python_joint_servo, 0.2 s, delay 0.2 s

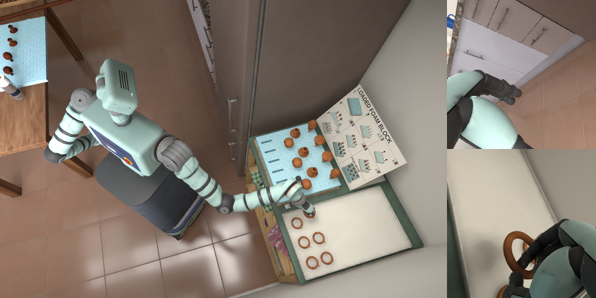R joints -3 45 50 82 40 -102 78, 217 -771 906, 0 -1 -100, -5 -100 1, 0, tips 15 29 90, 15 47 91, 5 37 57. L joints -57 17 0 109 6 0 -6, 82 383 693, 17 29 -94, -98 8 -16, 81, tips 13 10 103, 18 -89 104, 3 -90 105. Torso joints 287. Base. Camera -207 -668 2216, 33 26 -91, 57 -82 -3
right.servo_j([-0.055, 0.782, 0.868, 1.432, 0.699, -1.778, 1.356])
right.gripper.move(0.000)
right.move_thumb(0.015, 0.029, 0.090)
right.move_index(0.015, 0.047, 0.091)
right.move_middle(0.005, 0.037, 0.057)
left.servo_j([-0.998, 0.303, 0.001, 1.899, 0.104, -0.005, -0.101])
left.gripper.move(0.081)
left.move_thumb(0.013, 0.010, 0.103)
left.move_index(0.018, -0.089, 0.104)
left.move_middle(0.003, -0.090, 0.105)
torso.move(0.287)
base.move(0.000, 0.000, 0.000)

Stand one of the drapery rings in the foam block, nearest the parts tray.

right.servo_j([0.201, 0.602, 0.905, 1.575, 0.502, -2.330, 1.892])
right.move_thumb(0.014, 0.032, 0.089)
right.move_index(0.016, 0.044, 0.090)
right.move_middle(0.005, 0.037, 0.056)
left.servo_j([-0.999, 0.303, 0.001, 1.901, 0.104, -0.006, -0.101])
